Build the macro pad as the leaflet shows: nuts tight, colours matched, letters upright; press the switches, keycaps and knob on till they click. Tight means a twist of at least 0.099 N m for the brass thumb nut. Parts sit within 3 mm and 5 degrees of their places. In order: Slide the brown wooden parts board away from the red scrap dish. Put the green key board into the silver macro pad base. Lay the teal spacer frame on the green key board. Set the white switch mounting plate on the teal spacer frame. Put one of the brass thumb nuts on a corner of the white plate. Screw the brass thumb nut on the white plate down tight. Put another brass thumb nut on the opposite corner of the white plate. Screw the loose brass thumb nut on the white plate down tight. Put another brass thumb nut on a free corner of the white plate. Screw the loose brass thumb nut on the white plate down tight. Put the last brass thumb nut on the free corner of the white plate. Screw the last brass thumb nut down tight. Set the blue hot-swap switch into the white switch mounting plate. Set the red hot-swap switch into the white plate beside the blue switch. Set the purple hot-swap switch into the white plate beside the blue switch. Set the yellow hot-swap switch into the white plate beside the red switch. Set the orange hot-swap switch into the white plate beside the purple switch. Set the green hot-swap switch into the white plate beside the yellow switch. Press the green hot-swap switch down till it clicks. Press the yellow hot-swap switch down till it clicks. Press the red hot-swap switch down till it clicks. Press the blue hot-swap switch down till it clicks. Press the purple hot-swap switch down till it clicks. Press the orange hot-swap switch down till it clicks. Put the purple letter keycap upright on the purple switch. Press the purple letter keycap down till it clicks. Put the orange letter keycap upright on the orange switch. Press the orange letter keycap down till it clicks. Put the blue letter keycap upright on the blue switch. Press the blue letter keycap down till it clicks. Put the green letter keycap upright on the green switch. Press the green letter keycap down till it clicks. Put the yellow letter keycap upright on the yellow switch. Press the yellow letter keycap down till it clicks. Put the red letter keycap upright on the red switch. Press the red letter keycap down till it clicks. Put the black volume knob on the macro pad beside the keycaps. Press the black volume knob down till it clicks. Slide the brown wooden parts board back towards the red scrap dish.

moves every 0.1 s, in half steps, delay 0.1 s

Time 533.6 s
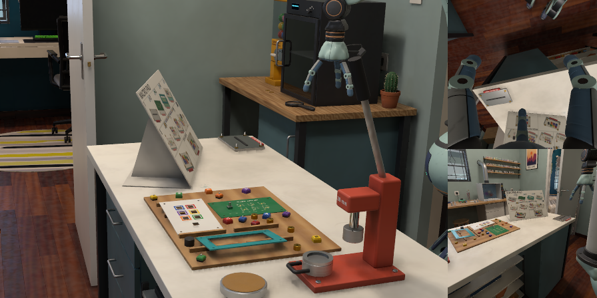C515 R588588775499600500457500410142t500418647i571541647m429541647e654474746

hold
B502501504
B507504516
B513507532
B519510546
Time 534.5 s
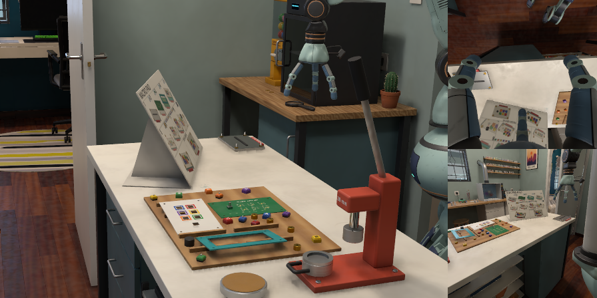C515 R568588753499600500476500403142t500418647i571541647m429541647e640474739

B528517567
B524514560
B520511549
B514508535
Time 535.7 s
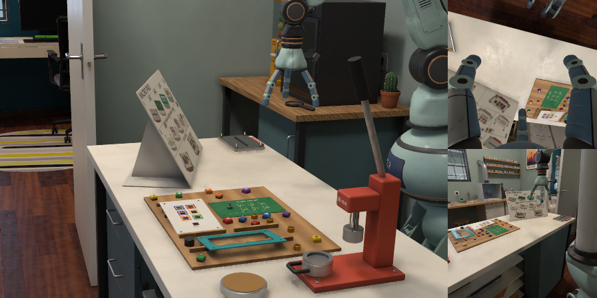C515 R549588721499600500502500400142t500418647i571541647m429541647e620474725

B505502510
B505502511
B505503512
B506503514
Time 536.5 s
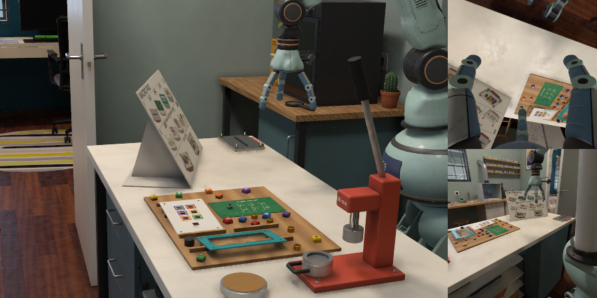C515 R545588711499600500510500400142t500418647i571541647m429541647e616474721

B507504517
B508503517
B508503518
B507504518
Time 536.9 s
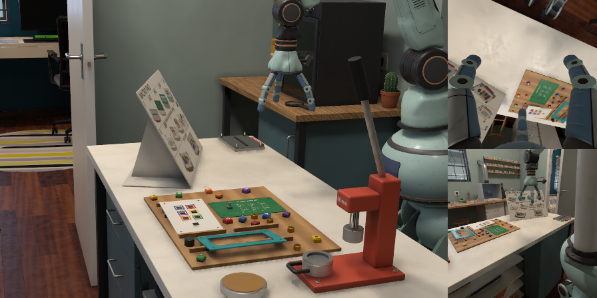C515 R543588704499600500515500401142t500418647i571541647m429541647e613474717

B507504518
B508504517
B507504517
B507504516
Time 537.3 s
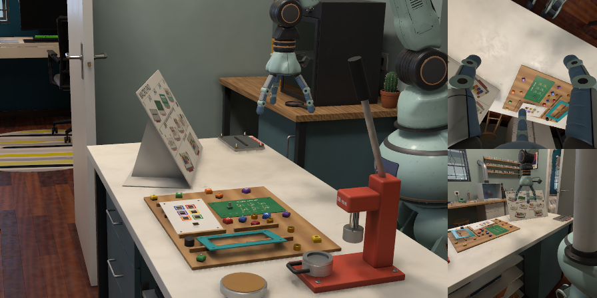C515 R541588697499600500520500402142t500418647i571541647m429541647e611474714

B507503516
B507503516
B506503514
B505503513
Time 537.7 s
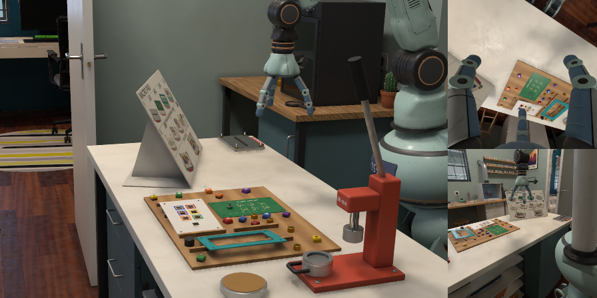C515 R539588690499600500525500403142t500418647i571541647m429541647e608474710

B505503512
B505503511
B505502510
B504502509
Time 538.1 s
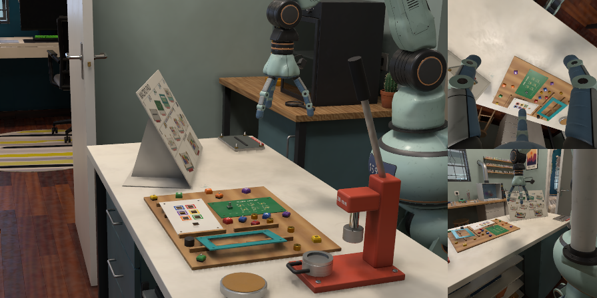C515 R539588685499600500528500404142t500418647i571541647m429541647e607474707

B503502508
B502501506
B502501504
B501500503
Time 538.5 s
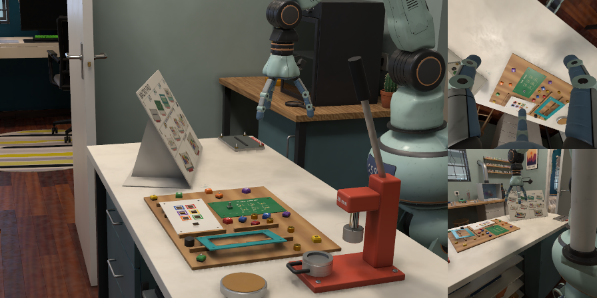C515 R538588682499600500530500405142t500418647i571541647m429541647e606474706

hold
hold
hold
hold
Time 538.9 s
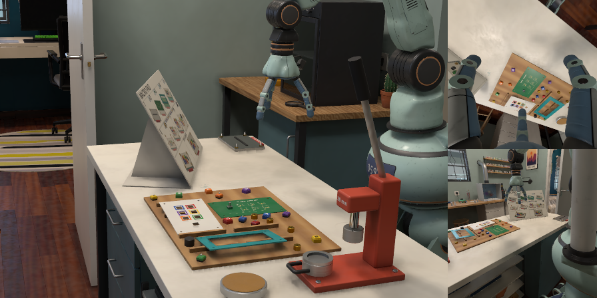C515 R538588682499600500531500405142t500418647i571541647m429541647e606474705

hold
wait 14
R498504522500502500500
R494510546
R491516570500504500500
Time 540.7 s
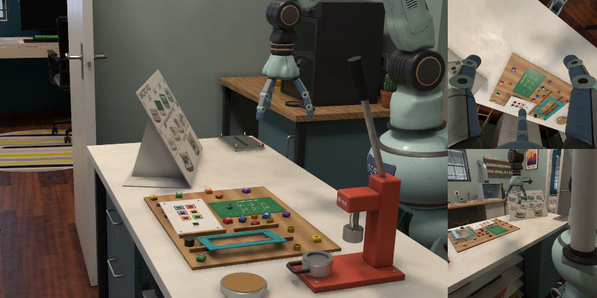C515 R538588683500600500530500405142t500418647i571541647m429541647e606474706

R488520585500508500500
R487524601500510500500
R486526610500510500500
R486526615503512499500
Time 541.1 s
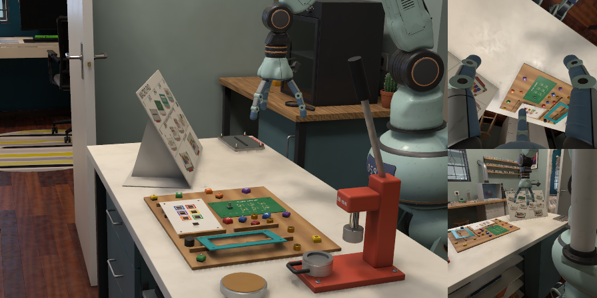C515 R536592701500600499525499403142t500418647i571541647m429541647e603475710

R486526615503514499500
R486526615502514501500
R484526613502514501500
R484526613503516499500
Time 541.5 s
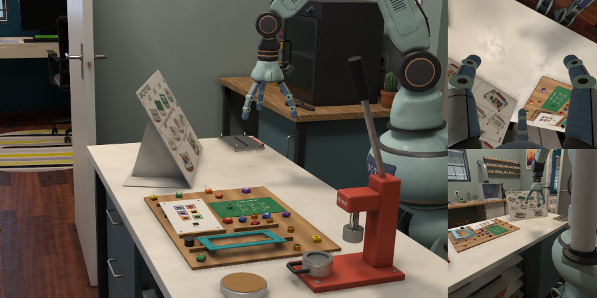C515 R533598726500600499516499401142t500418647i571541647m429541647e597477716

R485526616503516499500
R486526615502516501500
R486526615502516501500
R483526615503516499500
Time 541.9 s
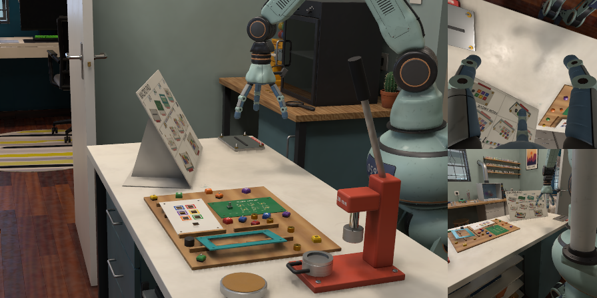C515 R529603751500600498504498400142t500418647i571541647m429541647e589482727

R483526615503516499500
R485528616503514499500
R486528615503514502500
R485526612503514502500
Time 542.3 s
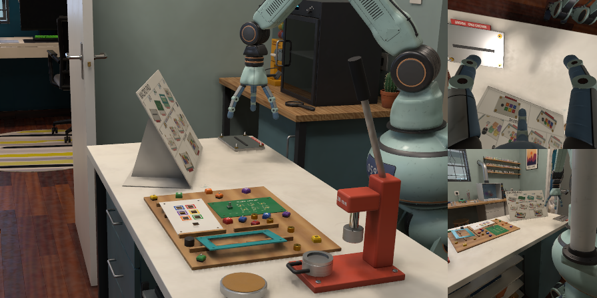C515 R526609776501600499493499400142t500418647i571541647m429541647e581490740

R485526612502512501500
R485526600503510499500
R486530588503508499500
R490536563502506501500
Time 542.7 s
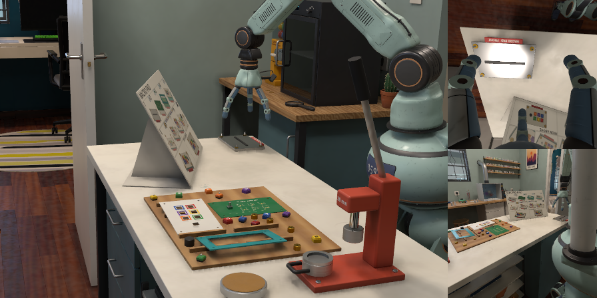C515 R523615800500600499483499401142t500418647i571541647m429541647e576501754

R495540542502504501500
R496538521
R498532506
R500516500
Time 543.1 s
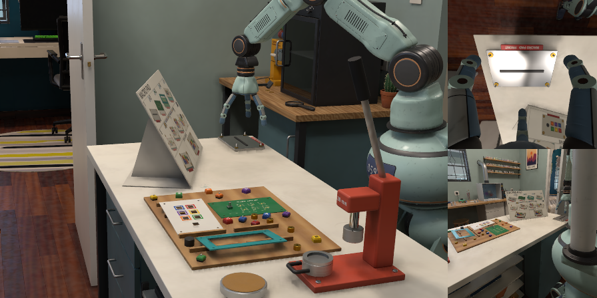C515 R522623810501600500480500402142t500418647i571541647m429541647e573510761

hold
hold
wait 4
Rt500506503i497499501m503499501
Rt500534510i486493506m513492506
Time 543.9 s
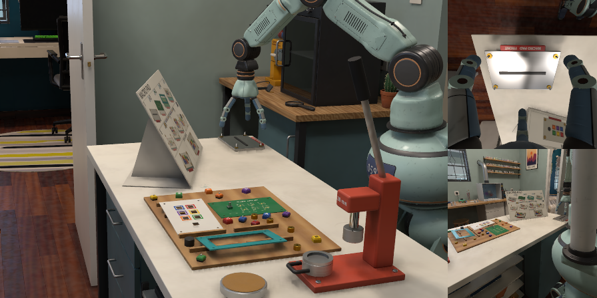C515 R522625810500600500481500402142t500418647i571541647m429541647e573511762

Rt500566508i466483510m533481510
Rt500589491i455478509m543474509
Rt500582474i458480504m540476504
hold
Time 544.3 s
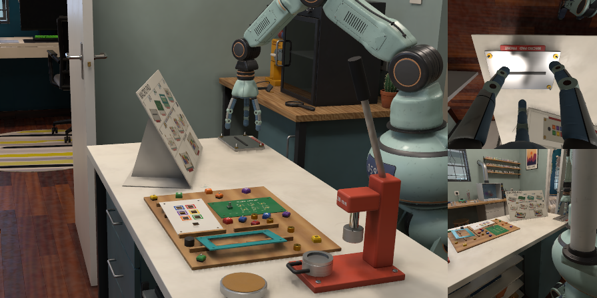C515 R522625810500600500481500402066t500481656i544528656m455526656e573511762

Rt500523485
Rt500505497i494496498m506497498
Rt500492506i494495492m512493490
Rt500479513i495493476m507497476
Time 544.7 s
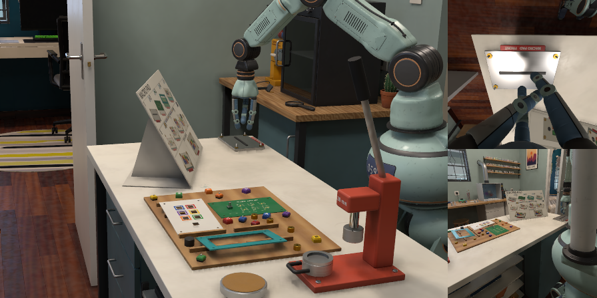C515 R522625810500600500481500402034t500531632i517515656m481510656e573511762

Rt500475512i501496460m500500460
Rt500477510i506500464m494504465
Rt500481507
Rt500489504i501502487m498504488
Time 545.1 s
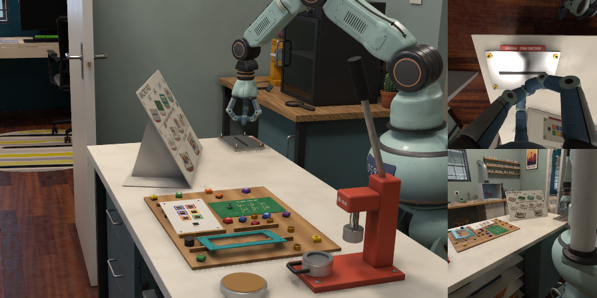C515 R522625810500600500481500402013t500512642i514506621m486506621e573511762

Rt500496500i502502495m498502495
hold
R496500488i501501499
R490496467
